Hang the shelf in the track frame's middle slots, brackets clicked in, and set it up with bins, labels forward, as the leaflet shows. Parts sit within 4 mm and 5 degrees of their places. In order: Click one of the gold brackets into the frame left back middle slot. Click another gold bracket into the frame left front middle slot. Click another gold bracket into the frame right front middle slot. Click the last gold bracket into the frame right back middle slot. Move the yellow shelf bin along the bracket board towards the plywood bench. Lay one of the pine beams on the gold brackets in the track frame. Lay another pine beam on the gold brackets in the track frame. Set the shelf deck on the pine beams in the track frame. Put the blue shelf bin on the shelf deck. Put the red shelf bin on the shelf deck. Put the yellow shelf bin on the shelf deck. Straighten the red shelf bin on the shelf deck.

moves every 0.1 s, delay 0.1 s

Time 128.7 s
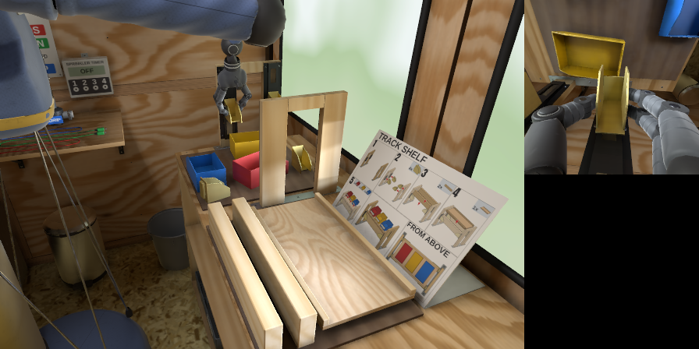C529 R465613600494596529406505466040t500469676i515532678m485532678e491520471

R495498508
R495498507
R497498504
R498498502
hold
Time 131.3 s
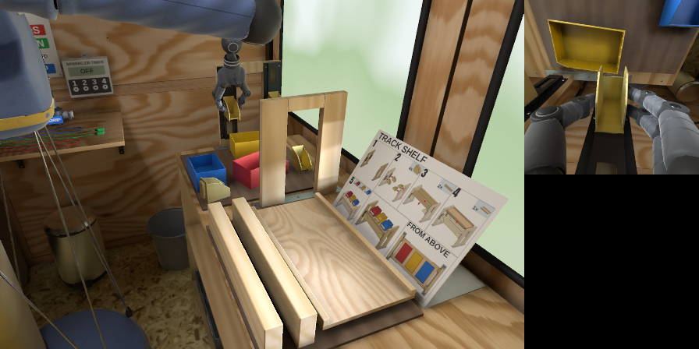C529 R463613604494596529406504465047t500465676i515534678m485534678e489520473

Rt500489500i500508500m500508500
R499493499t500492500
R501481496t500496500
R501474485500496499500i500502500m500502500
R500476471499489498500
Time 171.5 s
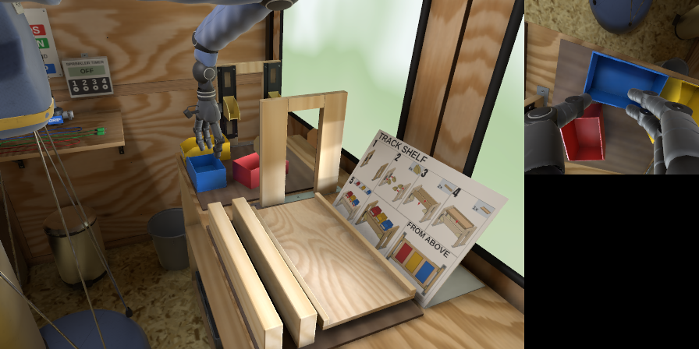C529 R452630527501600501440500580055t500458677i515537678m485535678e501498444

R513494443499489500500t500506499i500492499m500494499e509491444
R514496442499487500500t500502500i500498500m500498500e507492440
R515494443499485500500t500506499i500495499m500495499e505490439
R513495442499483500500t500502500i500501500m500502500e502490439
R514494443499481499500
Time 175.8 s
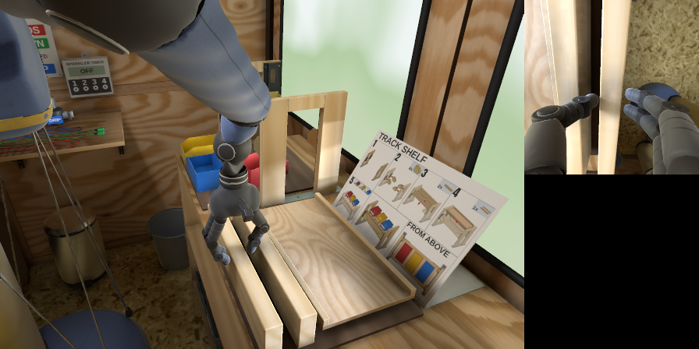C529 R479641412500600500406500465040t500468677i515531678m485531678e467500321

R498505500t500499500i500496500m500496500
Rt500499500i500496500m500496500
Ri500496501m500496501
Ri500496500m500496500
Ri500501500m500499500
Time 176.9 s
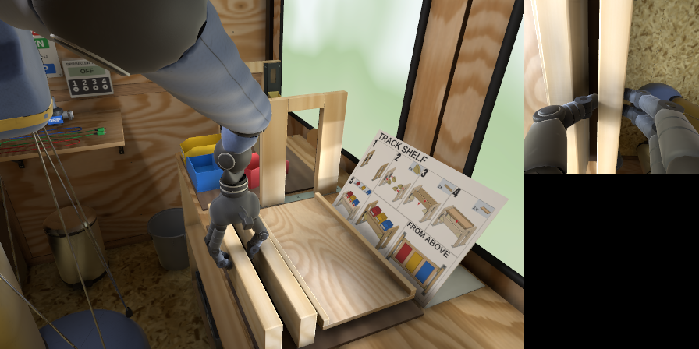C529 R479643412500600500406500465032t500470676i515524677m485524678e467500320

R498455504
R497446508
R496444514e498486497
R495447521e506486505
R495453530e514487515
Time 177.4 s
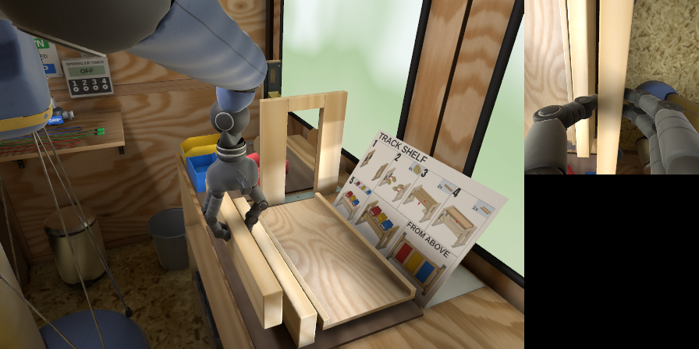C529 R478619416500600500406501465031t500470676i515524677m485524678e464494317

R493459536
R491465542500500500500
R489471546e529485538
R489476550
R488479551e532473552
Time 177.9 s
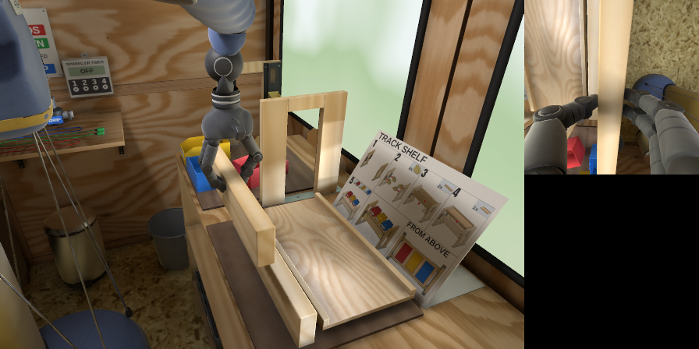C529 R474601437501600500406501465031t500471676i515524677m485525678e480486337

R488480550e528470552
R490478550e523466553
R492475548e518469549
R494470547e514473542
R496467544e509477538
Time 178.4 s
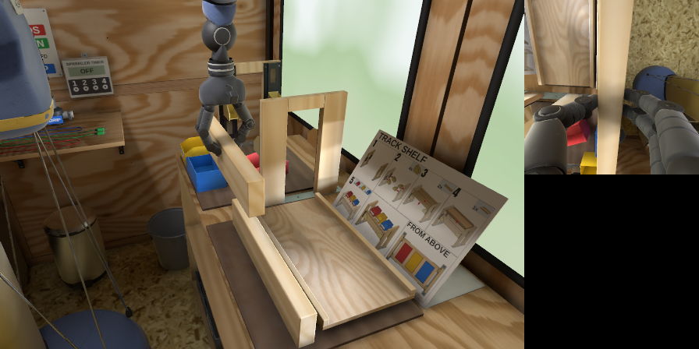C529 R470590463500600499406500465031t500471676i515524677m485524678e494469368

R499465541e506478532
R503460538501500500500e502477526
R505457534e500477520
R507455531e498477516
R508454528e496475515
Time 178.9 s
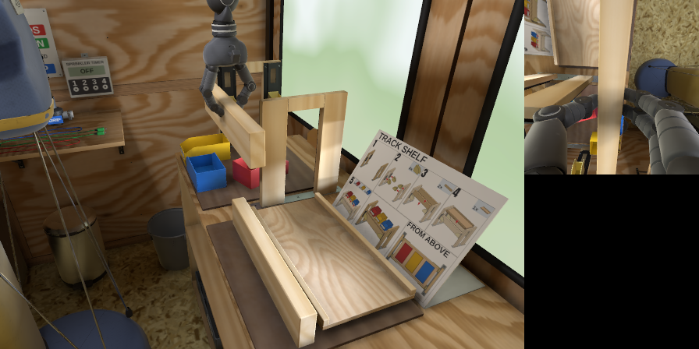C529 R472571483500600500406500465031t500471676i515524677m485524678e495455385

R511454526e495475513
R511454527e494473514
R512456530e488459520
R513460534e481445527
R513465539e478444532
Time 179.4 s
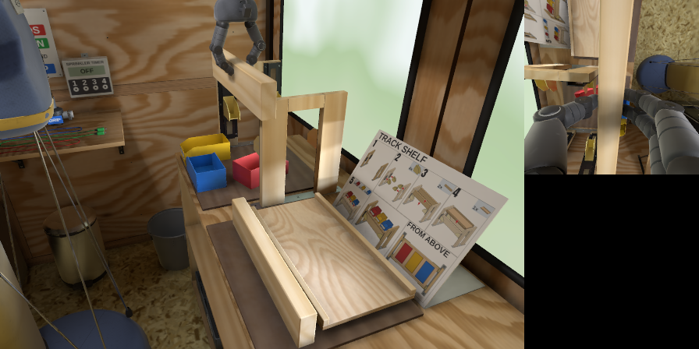C529 R479548498500600500407500465031t500471676i515524677m485524678e490434397

R514469542e483461535
R516476543e492481537
R517482545501500500500e497492539
R516487547e498497542
R515491548e498501545
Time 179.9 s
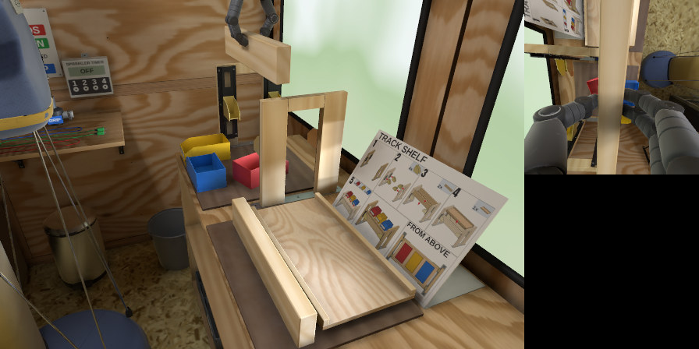C529 R489536522500600499406500465031t500471676i515524677m485525678e485421420

R514493550e497503547
R514493550e496504548
R513494549e495505548
R514497548e494508549
R515505547e494513549
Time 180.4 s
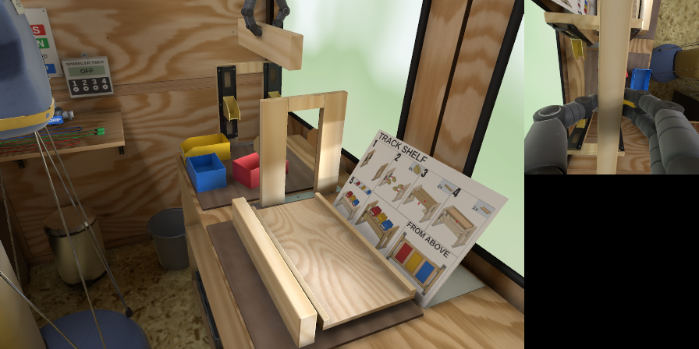C529 R499534549500600499407500464031t500471676i515524677m485525678e482423446

R516513544501500500500e495518548
R514526537e499525543
R511536529e503530535
R508543518e507533525
R506547509e512539516
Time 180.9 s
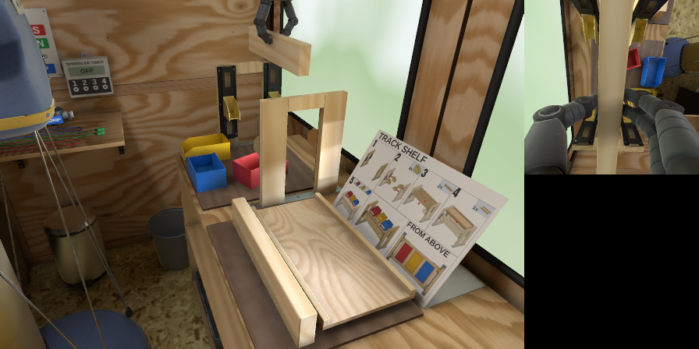C529 R507548569499600499407499464031t500471676i515524677m485524678e481435467

R504549503e514541510
R503549501
R502547500500500499500
R501542500
R500529501
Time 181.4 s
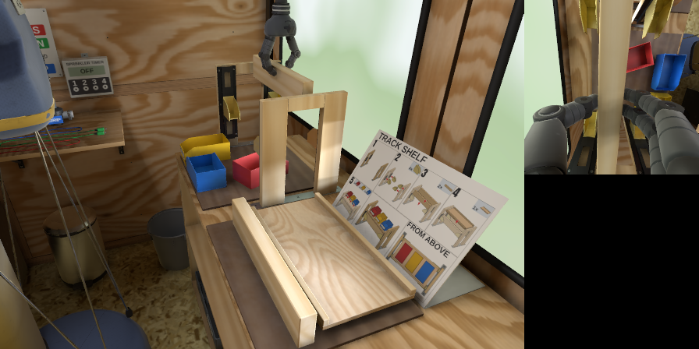C529 R510575571500600499407499464031t500471676i515524677m485524678e487453471

R499516500
R499505499
hold
R498496500t500530488m500475490
hold
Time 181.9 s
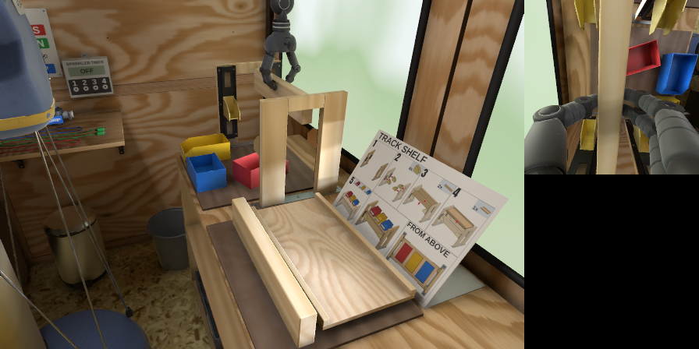C529 R511582571500600499407500464031t500471676i515524677m485525678e487457472

hold
hold
R506496497501501500500
R513495495501503499500
R517495496501505499500
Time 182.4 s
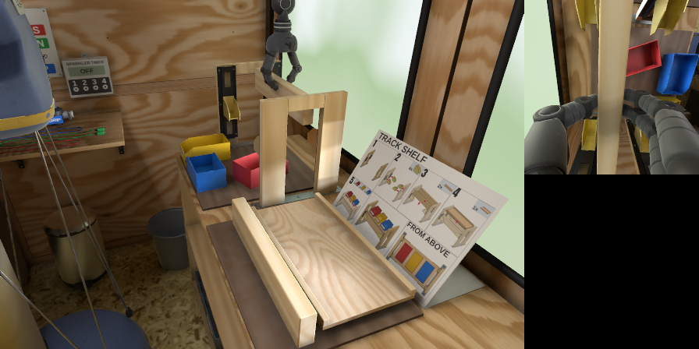C529 R514582570500600500406501466031t500471676i515524677m485524678e488457470

R516497500500505500500
R514499504500505500500
R511499507500505500500
R506498506
R499496504500501499500
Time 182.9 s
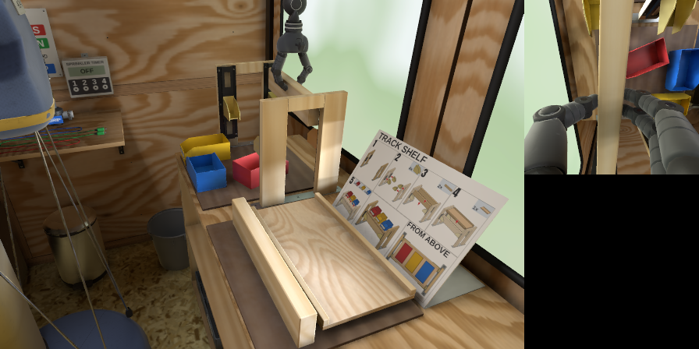C529 R522583572500600500403500474031t500471676i515524677m485524678e488460473

R496495504e496500509
R496495504
R496496505
R496497505
hold
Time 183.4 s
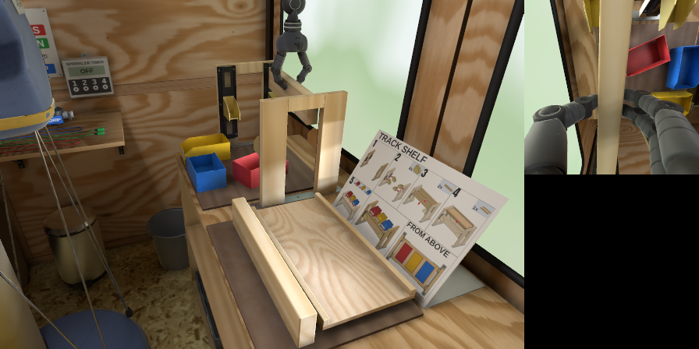C529 R521583574501600500403501474031t500471676i515524677m485524678e487460475

hold
R499497499
R501497496501499498500
R504496497502498494500
R506494501503496491500
